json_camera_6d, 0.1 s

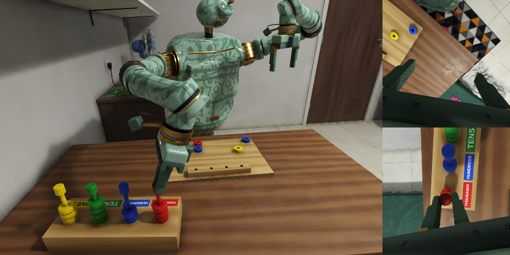R -75 133 495, -31 90 32, -24 -40 89, 20. L 377 -252 881, 6 91 42, 87 -25 42, 110. Camera 477, -5 -91 -42
{"right": {"position": [-0.075, 0.133, 0.495], "rotation": [-0.922, -0.195, -0.335, -0.238, -0.396, 0.887], "gripper": 0.020}, "left": {"position": [0.377, -0.252, 0.881], "rotation": [-0.488, -0.337, 0.805, 0.871, -0.252, 0.423], "gripper": 0.110}}

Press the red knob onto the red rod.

{"right": {"position": [-0.075, 0.132, 0.494], "rotation": [-0.924, -0.194, -0.330, -0.238, -0.384, 0.892], "gripper": 0.035}, "left": {"position": [0.378, -0.252, 0.881], "rotation": [-0.489, -0.337, 0.804, 0.870, -0.250, 0.425], "gripper": 0.110}}
